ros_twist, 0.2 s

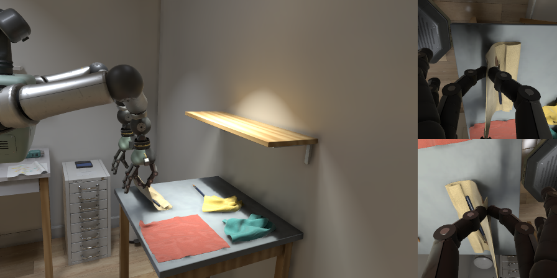R 510 -103 116, 10 -1 -100, -100 0 -10, 0, tips 0 -10 146, 23 78 145, 0 7 148, -23 78 145. L 497 114 117, 11 0 -99, 99 1 11, 0, tips 0 9 146, 23 -78 145, 0 -6 149, -23 -78 145. Base. Camera 252 -1187 560, 42 88 -22, 91 -42 7

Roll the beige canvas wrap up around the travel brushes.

right_twist: {linear: {x: -0.043, y: 0.002, z: -0.034}, angular: {x: 0.01, y: -0.09, z: 0.00}}
right_gripper: {position: 0.000}
right_thumb: {thumb_x: 0.000, thumb_y: 0.000, thumb_z: 0.000}
right_index: {index_x: 0.000, index_y: 0.000, index_z: 0.000}
right_middle: {middle_x: 0.000, middle_y: 0.000, middle_z: 0.000}
right_ring: {ring_x: 0.000, ring_y: 0.000, ring_z: 0.000}
left_twist: {linear: {x: -0.039, y: -0.003, z: -0.035}, angular: {x: 0.00, y: -0.03, z: 0.00}}
left_gripper: {position: 0.000}
left_thumb: {thumb_x: 0.000, thumb_y: 0.000, thumb_z: 0.000}
left_index: {index_x: 0.000, index_y: 0.000, index_z: 0.000}
left_middle: {middle_x: 0.000, middle_y: 0.000, middle_z: 0.000}
left_ring: {ring_x: 0.000, ring_y: 0.000, ring_z: 0.000}
cmd_vel: {linear: {x: 0.000, y: 0.000}, angular: {z: 0.00}}
